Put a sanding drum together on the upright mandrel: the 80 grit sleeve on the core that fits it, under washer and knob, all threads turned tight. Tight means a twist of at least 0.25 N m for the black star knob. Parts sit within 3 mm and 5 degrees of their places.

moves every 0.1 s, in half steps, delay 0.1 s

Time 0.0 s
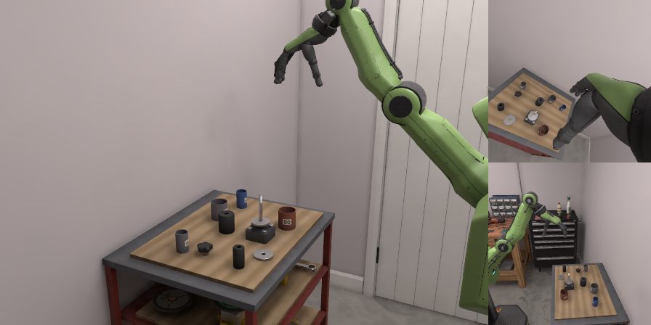C518 R535547560500600500415500552096t515488623i521606624m504606625r487607622e596557533

hold
B497500506
B491500520
R501498496 B483499539
B477499554
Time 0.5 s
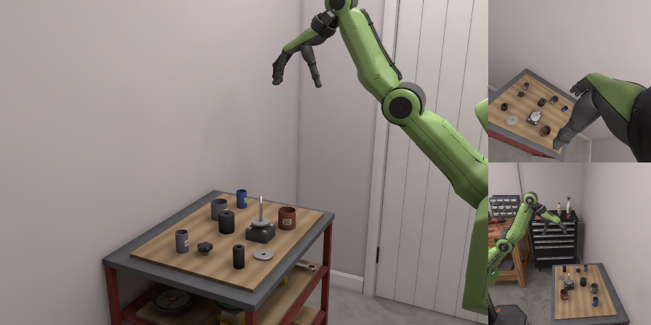C518 R533547553500600500412500547096t515488623i521606624m504606625r487607622e595557528

R500498492 B474499560
B475499557
B480499547
R499500504 B488499529
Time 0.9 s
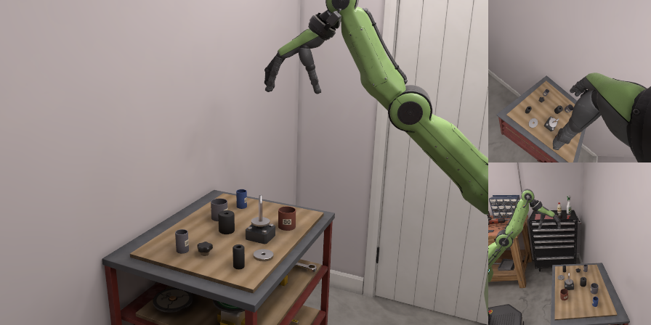C518 R529547527500600500405500532096t515488623i521606624m504606625r487607622e594557514

hold
R498502508
hold
hold
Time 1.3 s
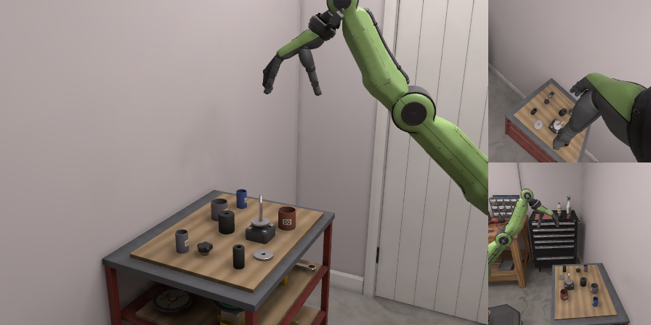C518 R528547525500600500405500530096t515488623i521606624m504606625r487607622e594557513

hold
hold
hold
hold
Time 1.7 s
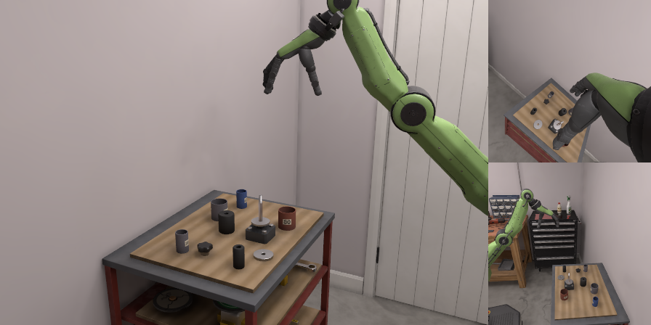C518 R528547525500600500405500530096t515488623i521606624m504606625r487607622e594557513

R500492500e500494500
R500478500e500478500
R500462500e504460499
R500450500e518438494
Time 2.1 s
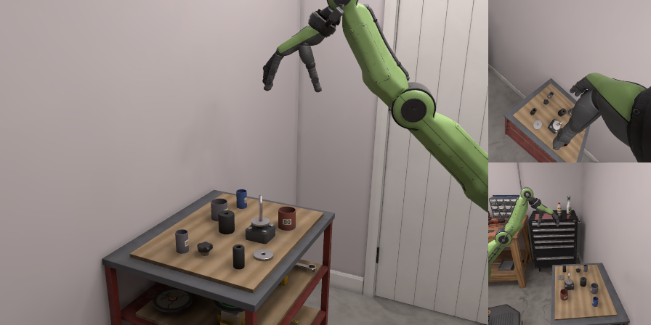C518 R528541525500600500405500530096t515488623i521606624m504606625r487607622e595552513

R500442498e533420489
R500446498e522432493
R500452500e500454500
R496460501e487470505
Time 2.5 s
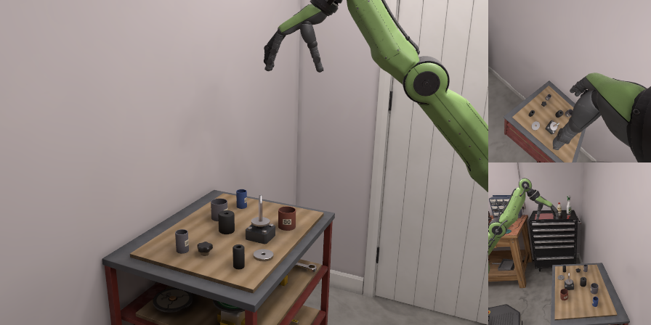C518 R529531525500600500405500531096t515488623i521606624m504606625r487607622e598538512

R496468501e467490511
R500482500e474502508
hold
hold
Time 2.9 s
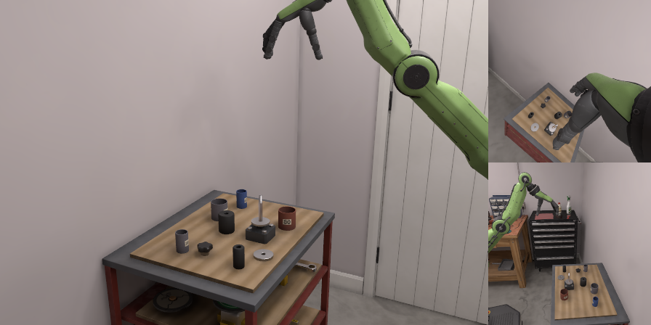C518 R528527525500600500405500530096t515488623i521606624m504606625r487607622e594537513

hold
hold
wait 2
Ri501500500r500487501
Ri502500500m501500500r500460494
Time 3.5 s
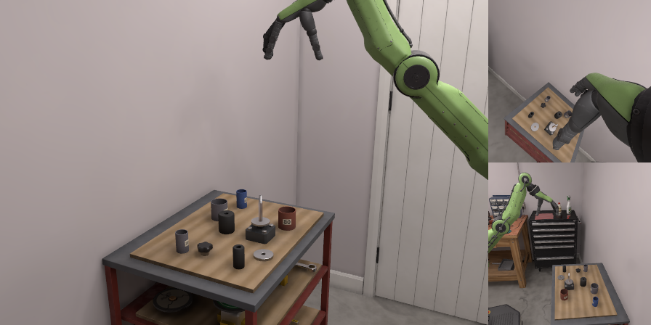C518 R528527525500600500405500530096t515488623i521606624m504606625r488603622e594537513

Ri502500500m502500500r502440468
Rm502500500r503451451
Rr503478455
hold
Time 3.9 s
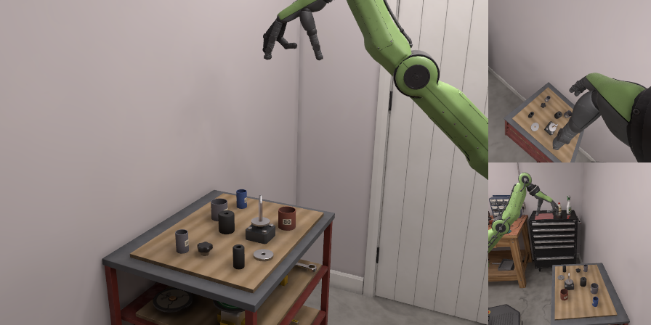C518 R528527525500600500405500530096t515488623i523606624m506606625r490541581e594537513

hold
R486520509502496498500t500501501i500497501m500498500r500501497
R471544520503492495500t500510501i500487501m500490500
R460576532505488487500t500514501i500486501m500488500
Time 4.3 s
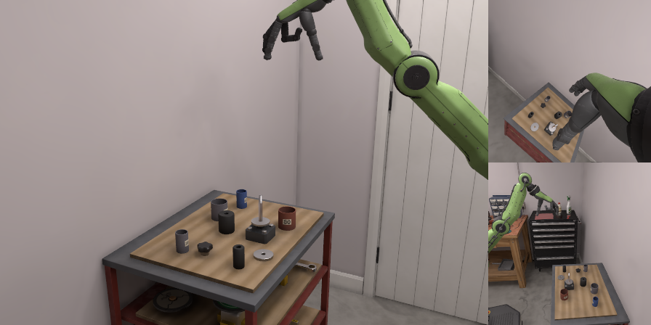C518 R527530526501600501404500528096t515488623i523603625m506605625r490540566e592540514

R457594536506484483500t500513501i501489500m500488500
R459604538506484483500i501497500m500488500
R461604538505484485500i500496500m500495500
R461604538507482489500t500503498i500496500m500495500
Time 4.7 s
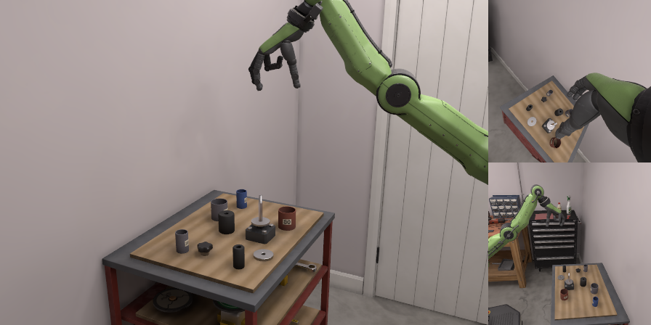C518 R518550534512599506402511518070t515504625i524590626m506588625r490541566e584553519

R459602538508482492500t500502500
R458602540509482496500t500501500i500501500m500499500
R460602540511482498500t500505500i500498500m500497500
R461602538512484501500t500503500i500499500m500499500
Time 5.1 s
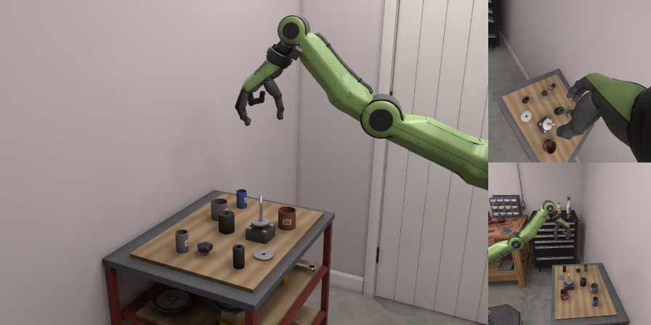C518 R509575544516598515401516504065t515507624i524587626m506585625r490541566e578569524

R461602538512484503500t500504500i500498500m500497500
R461602538513484505500t499500500m500501500
R461604538517482508500t500499500
R461604536518482510500t500499500
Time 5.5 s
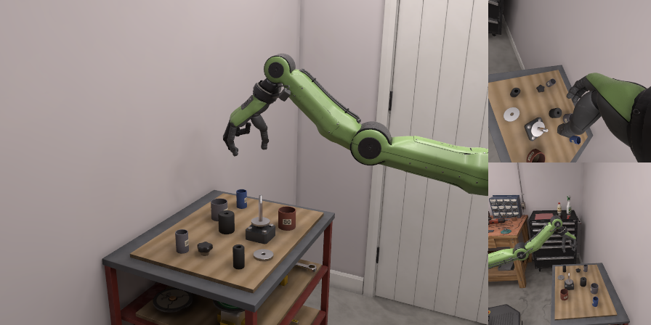C518 R501594552512596525401513495061t515509624i524585626m506584625r490541566e576587527

R463604537520484511500
R465604535522484513500
R466604533523484515500
R471596530523484515500
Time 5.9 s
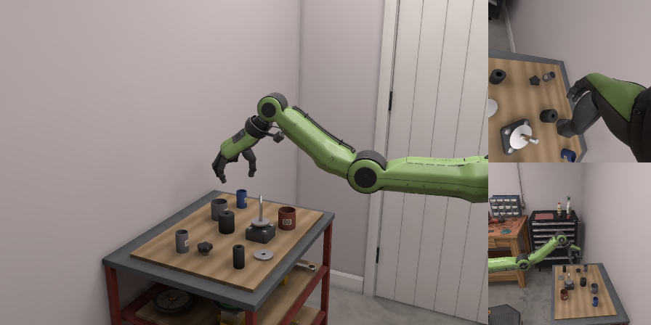C518 R493616560499592540402507484062t515509624i524585626m506585625r490541566e577606528

R478584526521486515500
R486560517516490512500
R492538510511494507500
R497518505
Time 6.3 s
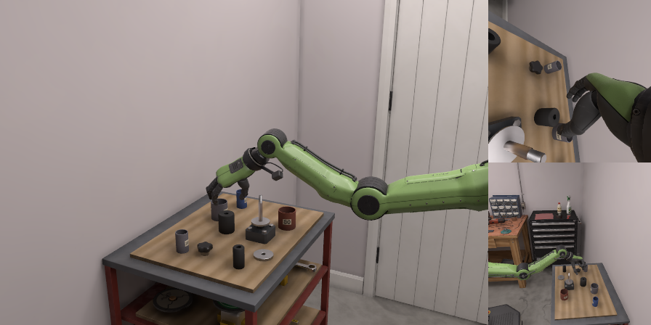C518 R488632566487584552403500475062t515509624i524585626m506585625r490541566e580619528

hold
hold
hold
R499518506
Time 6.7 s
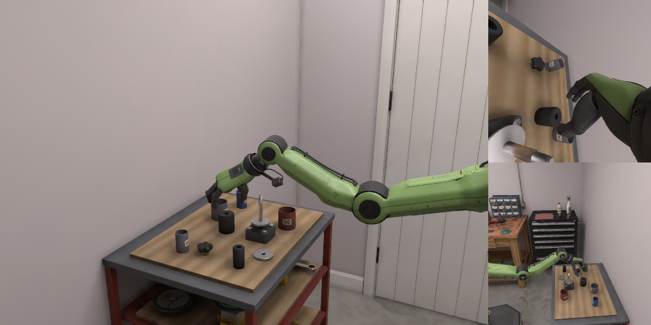C518 R488633566487584552403500475062t515509624i524585626m506585625r490541566e580619528

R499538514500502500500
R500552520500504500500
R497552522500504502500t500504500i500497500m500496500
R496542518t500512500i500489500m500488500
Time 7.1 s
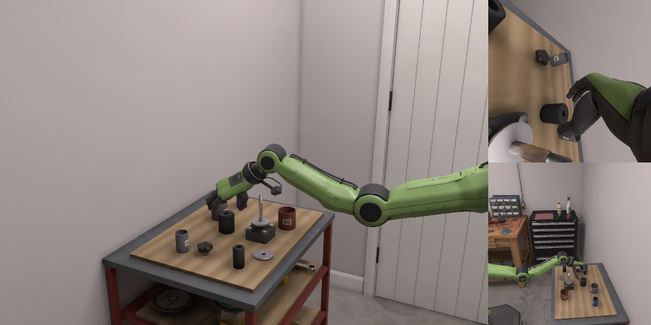C518 R487643570488584553403500477060t515509625i524584626m506584625r490541566e581622529

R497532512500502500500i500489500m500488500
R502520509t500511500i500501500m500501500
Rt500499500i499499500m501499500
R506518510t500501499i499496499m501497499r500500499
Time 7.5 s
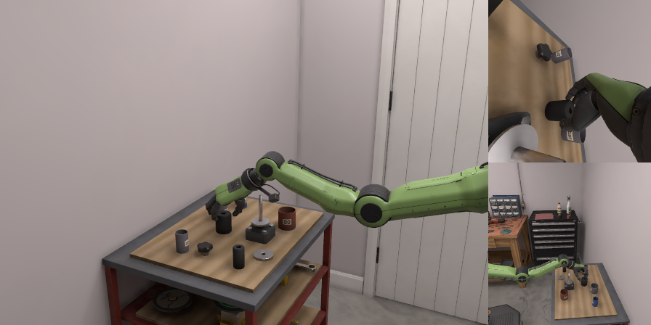C518 R486646571487584553402499478046t515521625i524581626m505583625r490541566e582622530

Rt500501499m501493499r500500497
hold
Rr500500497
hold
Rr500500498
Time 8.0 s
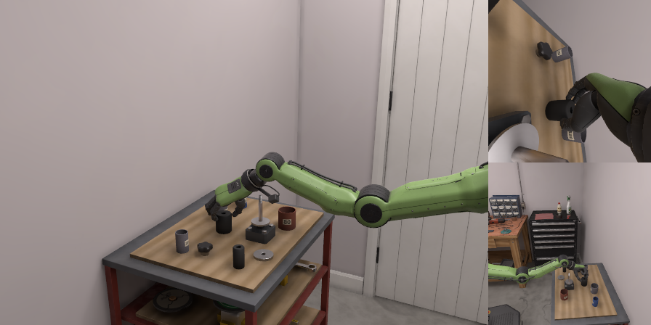C518 R486646571487583553402498478043t515522624i524579625m506581624r490541562e582622530

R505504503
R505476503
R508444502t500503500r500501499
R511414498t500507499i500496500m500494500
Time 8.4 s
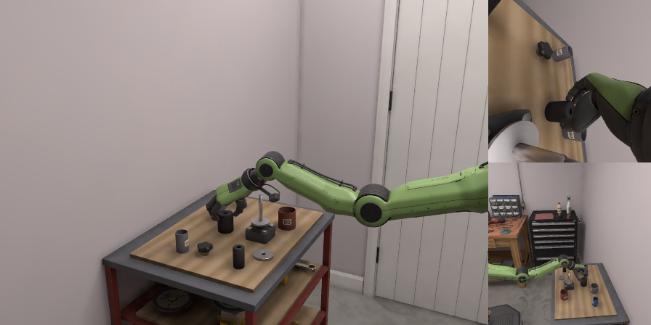C518 R487641572488584553402500478039t515522624i523576625m506576624r490541560e581620530

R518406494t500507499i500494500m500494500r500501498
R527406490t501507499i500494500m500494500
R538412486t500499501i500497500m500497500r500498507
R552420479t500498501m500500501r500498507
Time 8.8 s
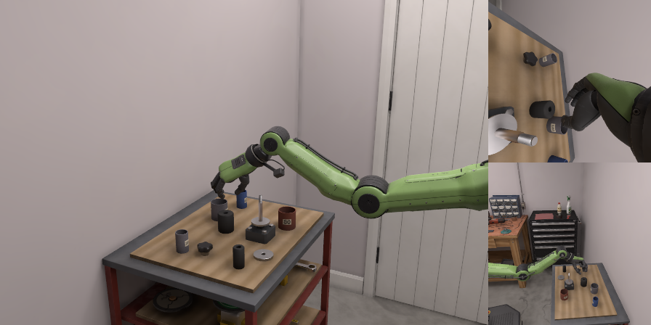C518 R492623570488584553402500478026t516529623i523570625m506570624r490542559e580616531

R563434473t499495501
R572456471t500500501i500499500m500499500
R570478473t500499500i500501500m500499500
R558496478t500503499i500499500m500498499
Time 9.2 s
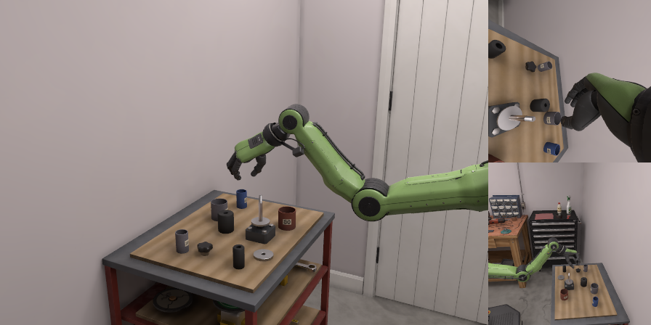C518 R505611564488584553402499478029t515526624i523569625m506570625r490540566e582622530

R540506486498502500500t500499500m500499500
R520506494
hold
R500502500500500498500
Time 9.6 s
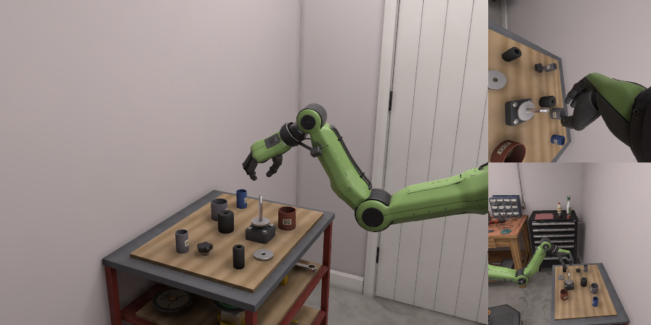C518 R512611561488584553402499479028t515526624i523568625m506569625r490540566e583625530

hold
hold
R474504505500498500500t500493500i500506500m500506500
R449512509t500485500i500515500m500515500
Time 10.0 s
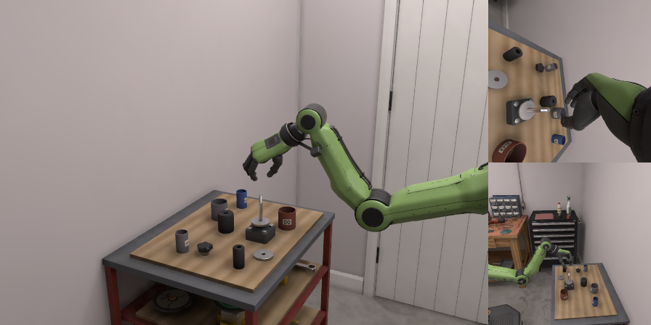C518 R510611562488584553402500479031t515524624i523570625m506570625r490540566e583624530

R429540513500496500500t500485500i500515500m500515500
R421570515t500490500m500510500
R425586516500496500500
R433584514
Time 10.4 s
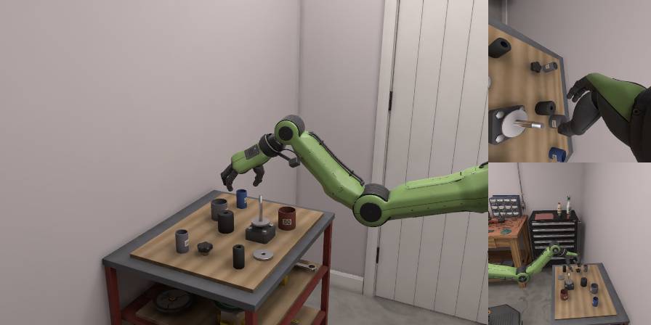C518 R495624565488584552403501476061t515509624i523584625m506585625r490540566e581621529

R452570512502498502500
R471552510
R487528505
hold
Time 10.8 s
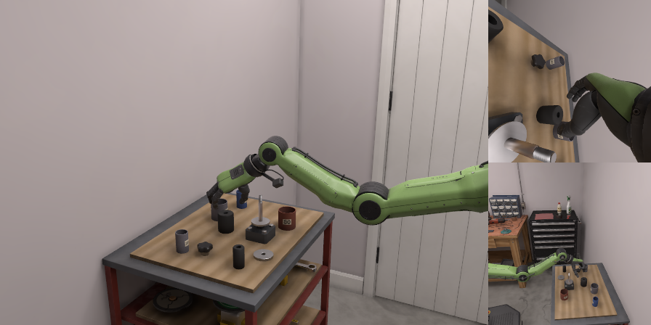C518 R488635568487584553403500476062t515509624i523585625m506585625r490540566e580620529

hold
hold
R499518506500502500500
R497534516
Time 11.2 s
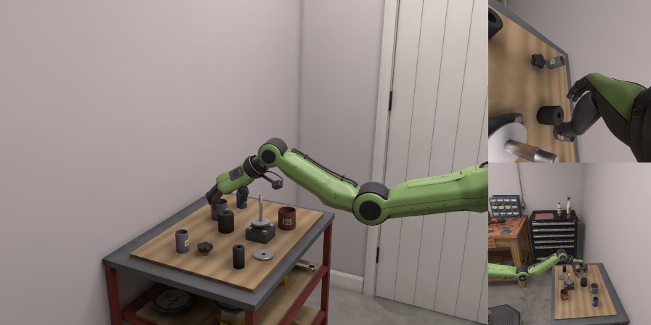C518 R488637568487584553403500476062t515509624i523585625m506585625r490540566e581621529

R496544520500504500500
R494542519t500505500i500495500m500496500
R497536516500502500500t500513500i500488500m500488500
R497524512500502500500i500488500m500488500
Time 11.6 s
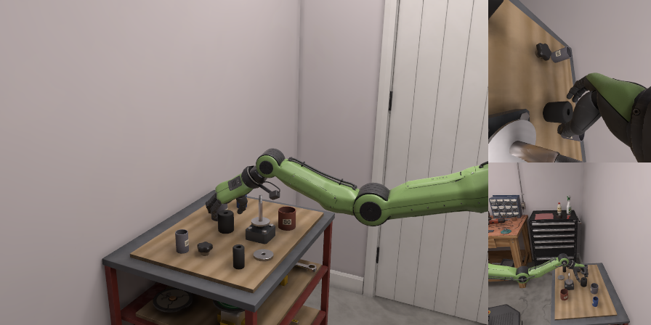C518 R487646572488584553402500478046t515517625i523577625m506578625r490540566e581621530

R499514506t500511500i500489500
Rt500500499i500501500m500500499
Rt501506499i500499500m500498499r500500498
Rt502512498i499496499m500495498r500500497
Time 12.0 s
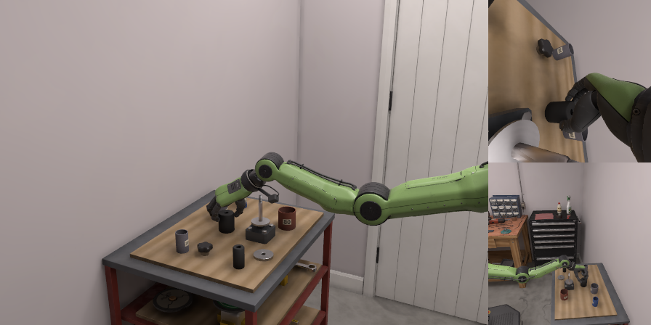C518 R487647573488584553402500479043t515518624i524575625m506577625r490540565e581621530

R502498502i499494499m500494499r500500497
R502474500t501514498i499492499m500491499r500500497
R502444498r500500497
R512416492r500500497
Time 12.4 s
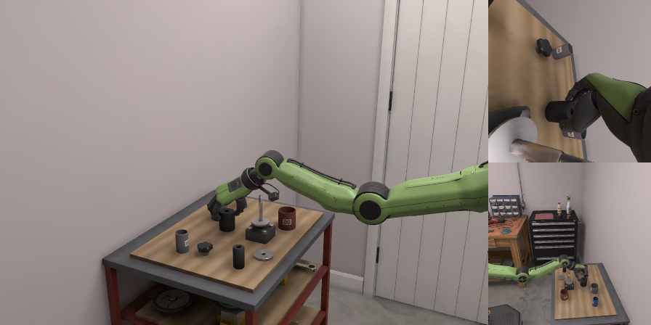C518 R487640573489584553402500479042t515519624i523574625m506576626r490540561e581619531

R525408487r500500497
R536408484
R545412481r500501498
R552418477
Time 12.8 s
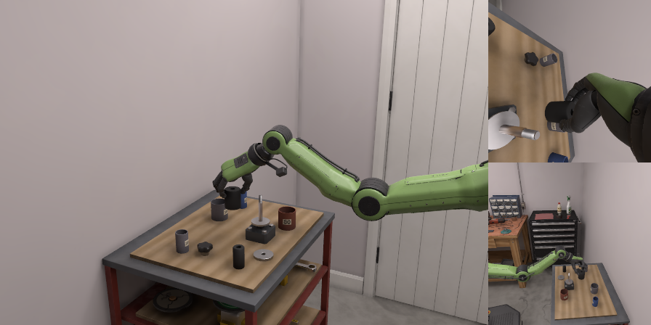C518 R494623569488584553402500479042t515518624i523574625m506576626r490540558e581618531

R559426474
R566442472r500501499
R566460472
R554486477
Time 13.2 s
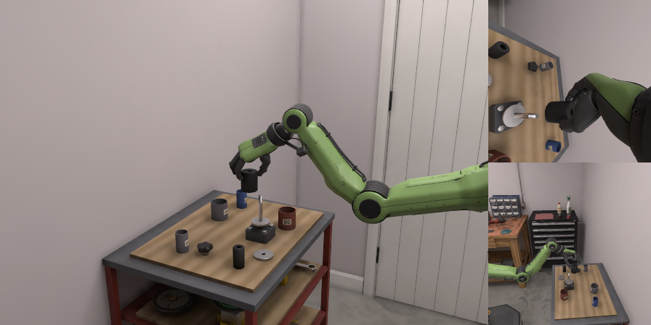C518 R507610563488584553402500479042t515518624i523574625m506576626r490542557e582621530

R536508484r499501499
R518514494
hold
R502500500
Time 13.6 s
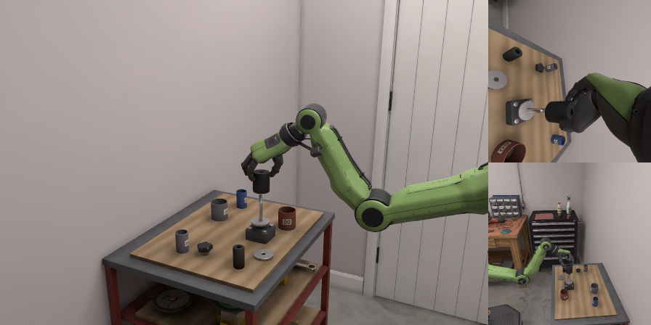C518 R512611561489584553402500479042t515518624i523574625m506576626r489543556e583625530

hold
R500500500
R497512497
R495524495502498500500
R497532495
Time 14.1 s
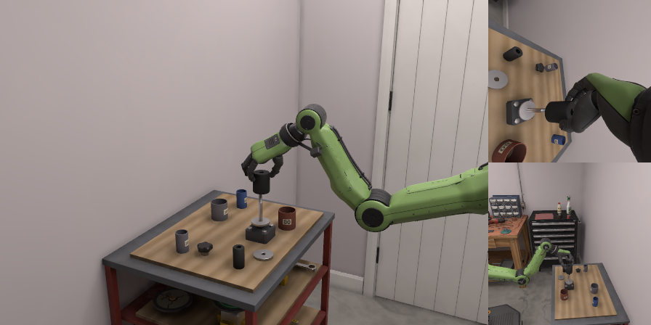C518 R512613561488584553402500479042t515518624i523574625m506576626r489543556e584627529

R500532498
R500534500
R500538500
R500552500
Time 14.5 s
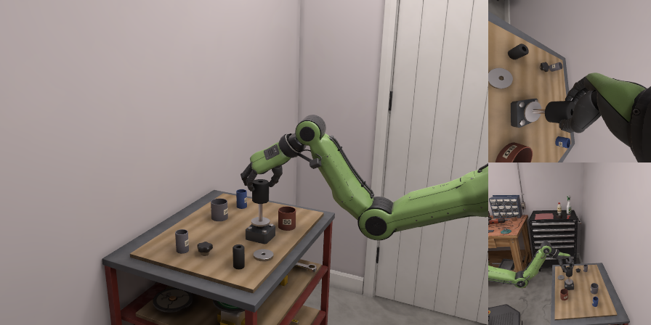C518 R511620561488584554402500478042t515518624i523574625m506576626r489543556e586633528

R500564500t500511498i500495499m500494498
R500558500t500504500i500498500m500498500
R502540498t500499500i500501500m500501500
R502518498t500498500i500502500m500502500
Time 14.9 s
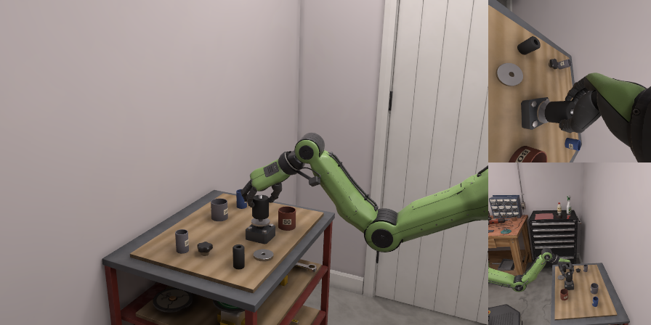C518 R511632561488583554402500478043t515517625i524575626m507576626r489543556e590640527

Rt500497500i500503500m500503500
Rt500496500i500504500m500504500
Ri500504500r500498504
Rr501497506
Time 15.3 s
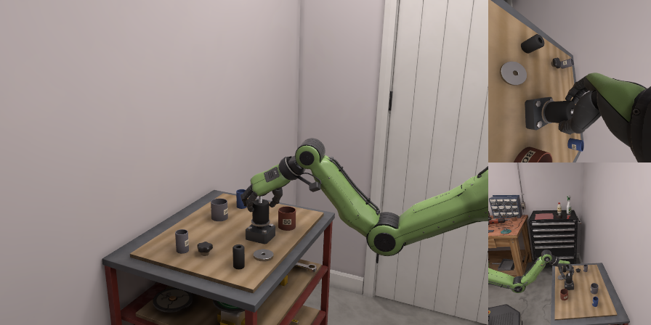C518 R512634561488583554402500478052t515513625i524579626m507581626r489542557e591641527

R500496500t500497500i500504500m500503500r501498507
R502472502t500493500i500508500m500507500r500500506
R508448508500502500500
R535442526508504502500r500500502
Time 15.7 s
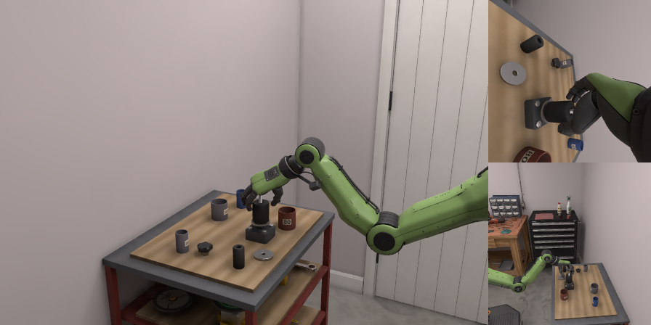C518 R512630561488583554402500478062t515509625i524586626m507586626r490540564e589638528

R561454547516506503500
R577486558521508505500r500500501
R579518561523508505500
R561552547522504503500
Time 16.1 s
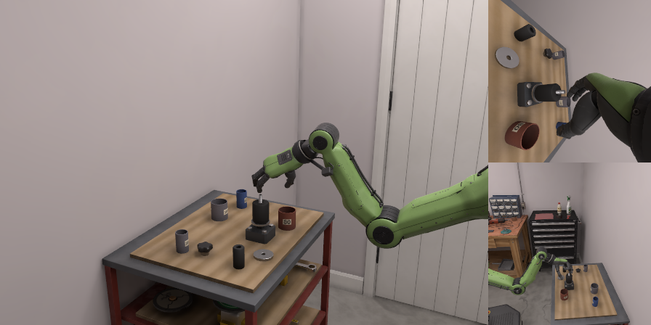C518 R527624573489574566401499484067t515506625i524588626m507588626r490540566e598644536

R540568532520500502500
R523562517514498501500
R511542507508498502500
R502522502
